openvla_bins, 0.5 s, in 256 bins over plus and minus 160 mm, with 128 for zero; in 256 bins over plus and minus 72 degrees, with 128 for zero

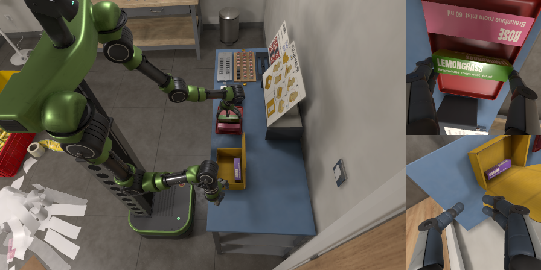R 93 262 1179, 41 22 89, 26 -96 12, 33, tips 0 -26 145, 12 24 146, -12 24 146. L 162 -121 1634, 17 49 86, -98 2 18, 126, tips 0 74 146, 12 -75 146, -12 -72 147. Base. Camera 2155, -9 -54 -83

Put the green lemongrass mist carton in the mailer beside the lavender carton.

128 128 128 128 128 128 67 128 128 128 128 128 128 128 128 128 95 101 89 136 155 147 226 128 128 128 128 130 128 128 125 126 128 128 128
